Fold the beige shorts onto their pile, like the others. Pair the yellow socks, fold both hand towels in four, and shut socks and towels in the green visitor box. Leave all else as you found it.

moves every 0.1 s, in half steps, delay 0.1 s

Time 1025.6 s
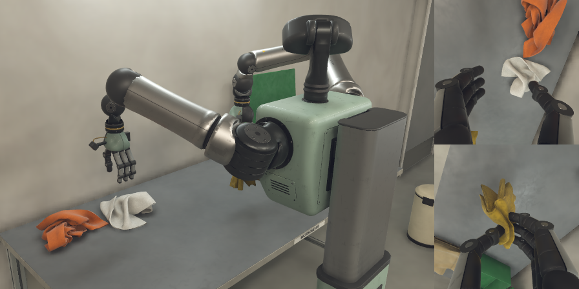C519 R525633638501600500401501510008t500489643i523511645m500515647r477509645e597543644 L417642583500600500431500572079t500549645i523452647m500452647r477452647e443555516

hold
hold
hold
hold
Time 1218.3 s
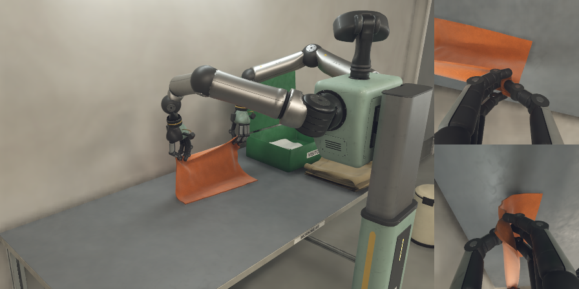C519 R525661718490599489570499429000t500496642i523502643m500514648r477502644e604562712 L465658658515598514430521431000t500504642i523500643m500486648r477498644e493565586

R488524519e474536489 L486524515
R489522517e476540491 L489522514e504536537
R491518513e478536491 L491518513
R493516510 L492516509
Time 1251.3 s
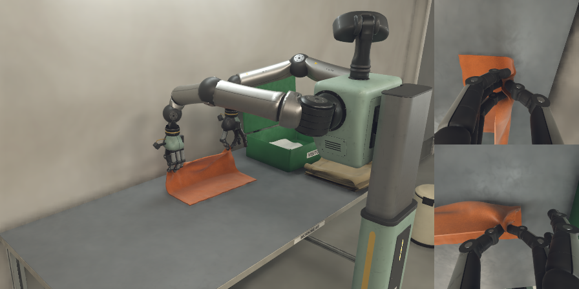C519 R519666712500600501577500563002t500487644i523578645m500507643r477578645e592568703 L458672662499600500435500576002t500506643i523498644m500486648r477496644e496576601

R531514464 L530506465
R530516465 L529508469
R529516469 L526510472
R527518471 L522512474
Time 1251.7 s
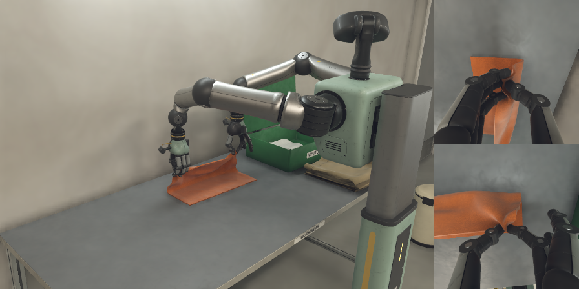C519 R526669704500600501577500563002t500487644i523578645m500507643r477578645e596568707 L464674655500600500435500576002t500506643i523498644m500486648r477496644e492575591

R527522471 L520516475501500499500
R527526471 L520520475
R525526474 L519522480
R522528474 L518522481501500501500
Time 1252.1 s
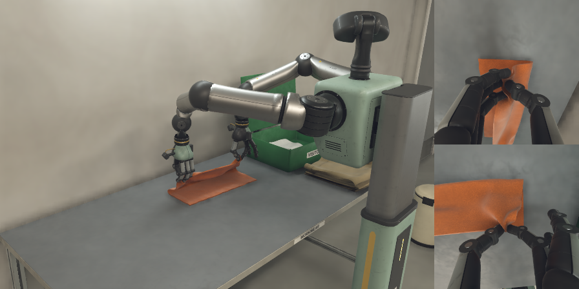C519 R531674699500600500577500563002t500487644i523578645m500507643r477578645e598570710 L468678650500600500435500576002t500506643i523498644m500486648r477496644e491577585

R521528478500498500500 L516522483504500504500
R518528481 L514522483509500508500
R515528484500498500500 L512522484512500511500e493504463
R515528484497498500500 L512522484514500511500e493508458
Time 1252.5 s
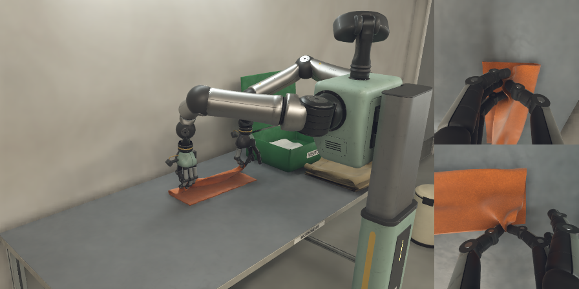C519 R534681694500600500577499564002t500487644i523578645m500507643r477578645e598574711 L470684646496600504435494576002t500506643i523498644m500486648r477496644e489579577

R512528487497498500500 L511520488514500511500
R511528491500498500500 L510520490510500510500
R510530490 L507520493506500505500
R510530493 L505520494
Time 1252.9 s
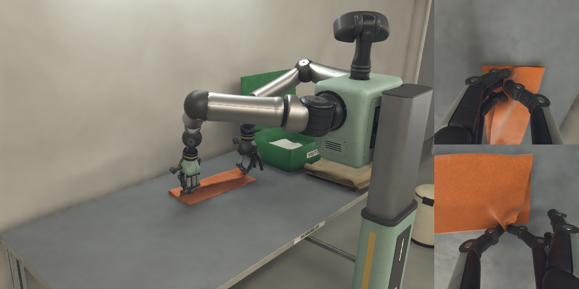C519 R536687691501600500576500565002t500487644i523578645m500507643r477578645e598578711 L472688644489599513436483575002t500506643i523498644m500486648r477496644e488582571

R507526496 L507518496
R506520497 L506512497
R503508497
L501500499
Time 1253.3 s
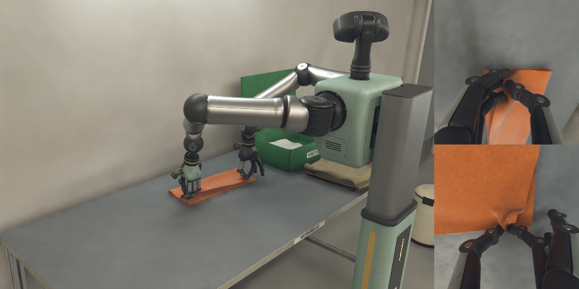C519 R537693690501600500576500565002t500487644i523578645m500507643r477578645e597581711 L473692643489598513436483575002t500506643i523498644m500486648r477496644e488583570

hold
hold
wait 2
L501498501
R501498501
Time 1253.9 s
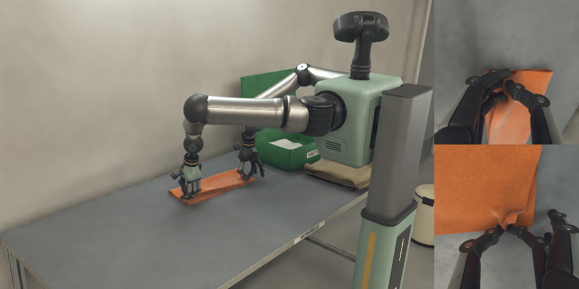C519 R537693690501600500576500565002t500487644i523578645m500507643r477578645e597581711 L472692643489598513436483575002t500506643i523498644m500486648r477496644e488583570

L501498501
hold
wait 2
L503496500499500499500t500491496i500499500m500512496
Rt500512495m500486494 L504496498497500497500t500497499i500496501m500509497r500498501
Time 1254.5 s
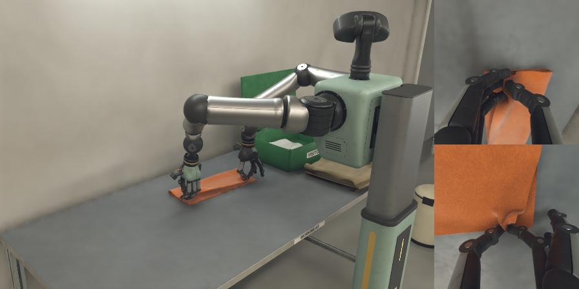C519 R537693690501600500576500565002t500487644i523578645m500507643r477578645e597581711 L472692644489599513436483575002t500506643i523498644m500486648r477496644e488583571

R506498503t500509497i500506497m500491497r500507497 L506498497496500496500t500506501i500490502m500502498r500492502
R507500504t500501500i500515491m500500501r500517491 L507498496494500495500t500506502i500492503m500503499r500493502
R507500504t500494501i500519489m500510503r500519489 L507498496491500495500t500510502i500491502m500500499r500491502
R507500504t500496501i500516489m500507503r500516489 L508498494491500495500i500497501m500501499r500496501
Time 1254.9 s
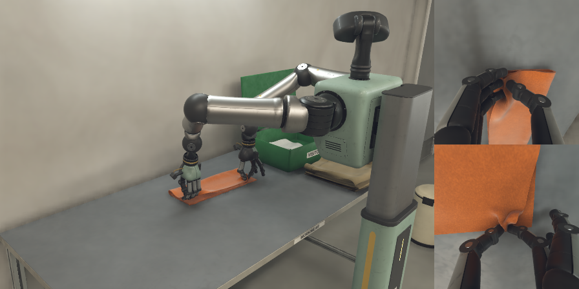C519 R537693691501600500576500565004t500487645i523586641m500508645r477588640e598581711 L473692643492599509435488575005t500510644i523490646m500487647r477490646e488583573

R509498505t500493500i500512491m500511502r500511492 L510498493493500493500t500507501i500495500m500497500r500495500
R510498507t500498500i500506495m500503501r500507494 L510498490491500492500t500502500i500499500m500499500r500499500
R510498507t500496500i500507494m500504500 L510498490491500495500t500503500i500496500m500496500r500496500
R510500507t500499500i500504496m500501500 L510500490493500496500t500501500i500498500m500498500r500499500
